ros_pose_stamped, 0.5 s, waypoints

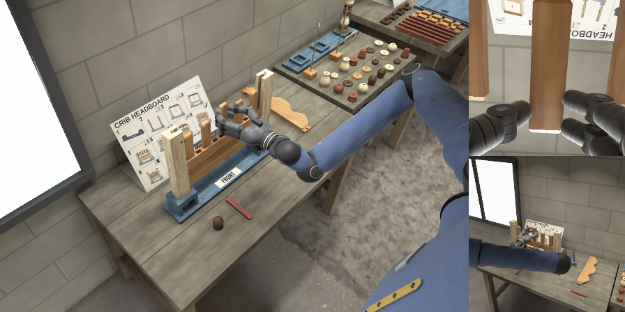R 823 -324 1054, 100 -8 0, 8 100 0, 29, tips 0 -26 176, 15 24 178, -15 25 177. Base. Camera 198 408 1889, 42 -53 -74, -78 -63 1
pose: {position: {x: 0.8233, y: -0.3239, z: 1.0539}, orientation: {x: 0.029, y: 0.705, z: -0.028, w: 0.708}}
gripper: {position: 0.0286}
thumb: {thumb_x: 0.0000, thumb_y: -0.0265, thumb_z: 0.1761}
index: {index_x: 0.0152, index_y: 0.0244, index_z: 0.1777}
middle: {middle_x: -0.0152, middle_y: 0.0249, middle_z: 0.1773}
base: {forward: 0.0000, left: 0.0000, turn_left: 0.000}

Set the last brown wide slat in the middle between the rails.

pose: {position: {x: 0.8235, y: -0.3233, z: 1.0258}, orientation: {x: 0.032, y: 0.708, z: -0.025, w: 0.705}}
gripper: {position: 0.0142}
thumb: {thumb_x: 0.0000, thumb_y: -0.0135, thumb_z: 0.1716}
index: {index_x: 0.0152, index_y: 0.0127, index_z: 0.1739}
middle: {middle_x: -0.0152, middle_y: 0.0169, middle_z: 0.1750}
